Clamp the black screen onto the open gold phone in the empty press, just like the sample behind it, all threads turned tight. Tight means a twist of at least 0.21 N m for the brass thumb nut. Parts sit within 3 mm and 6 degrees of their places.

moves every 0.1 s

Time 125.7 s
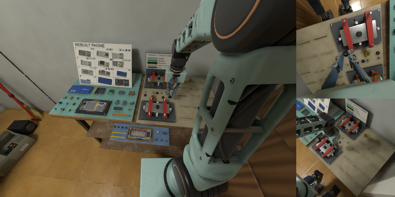C549 R534615354501600501401501511018e530501278 E500549

R483500452
R484500453
R486502459
R489505469
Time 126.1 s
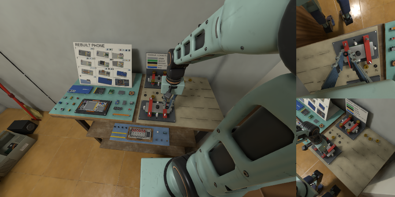C549 R528615337501600501401501511018e533499261 E500549

R493507481
R497506493499500500500
R500504499
hold
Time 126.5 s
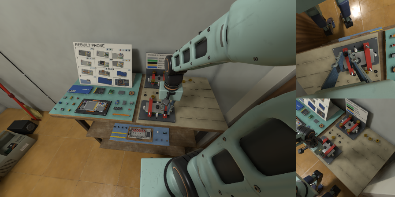C549 R525618330501600500401501511018e534499258 E500549

R500500500
hold
hold
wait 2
R500501500
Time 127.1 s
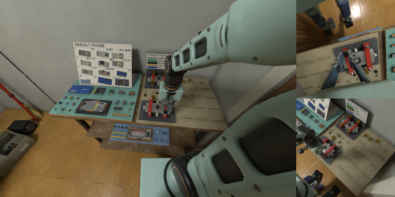C549 R525618330501600500401501511018e534499258 E500549

R500503500
R500504500
R500505500
R500505500
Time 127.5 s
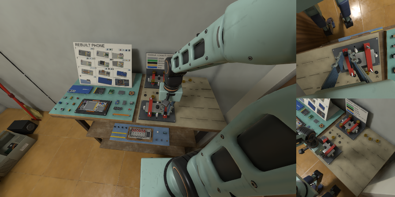C549 R525620330501600500401501511018e534499259 E500549

R500505500
R500505500
R500506500
R500506500
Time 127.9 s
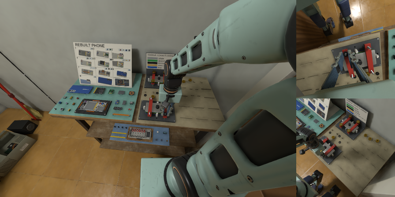C549 R525622330501600500401501511018e533499261 E500549

R500505500
R500505500
R500504500
hold
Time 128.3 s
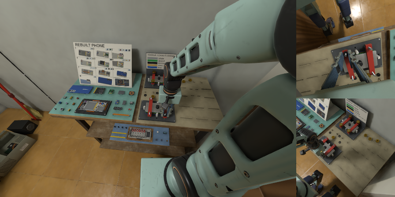C549 R525624330501600500401501511018e533499263 E500549

hold
R500500500500500500510
R500500500500500500508
hold
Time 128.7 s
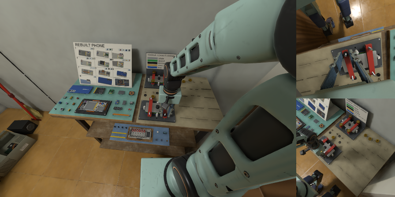C549 R525624330501600500401501511026e533499263 E500549

hold
hold
hold
R500494500
R500488502
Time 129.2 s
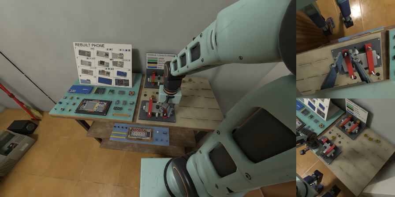C549 R525623330501600500401501511026e533499262 E500549

R501483510
R501482520
R502488535
R503495548500500500503
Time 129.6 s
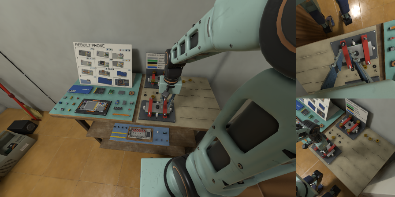C549 R526616341501600500401501511026e532499265 E500549

R504499554e484508546
R503500553e484511544
R503502553e485514544
R504507552501500500503
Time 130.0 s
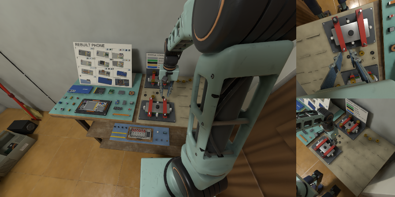C549 R528616361501600499401501511029e525504286 E500549

R503520541
R501534530
R501536515
R500530505
